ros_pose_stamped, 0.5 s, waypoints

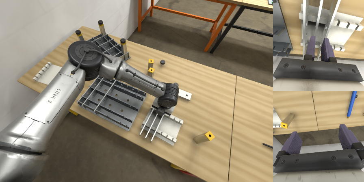R 480 -450 310, 0 0 -100, 0 -100 0, 94. L 474 -6 108, 0 0 -100, -11 -99 0, 18. Base. Head 23 60. Camera 221 26 700, 46 19 -87, 39 -92 0
right_pose: {position: {x: 0.4803, y: -0.4496, z: 0.3101}, orientation: {x: 1.000, y: 0.001, z: 0.000, w: 0.001}}
right_gripper: {position: 0.0940}
left_pose: {position: {x: 0.4736, y: -0.0064, z: 0.1085}, orientation: {x: -0.999, y: 0.053, z: 0.002, w: 0.001}}
left_gripper: {position: 0.0179}
base: {forward: 0.0000, left: 0.0000, turn_left: 0.000}
head: {pan: 0.401, tilt: 1.051}

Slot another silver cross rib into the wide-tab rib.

right_pose: {position: {x: 0.4802, y: -0.4498, z: 0.3102}, orientation: {x: 1.000, y: 0.001, z: 0.000, w: 0.000}}
left_pose: {position: {x: 0.4719, y: -0.0416, z: 0.1084}, orientation: {x: -0.998, y: 0.057, z: 0.002, w: 0.001}}
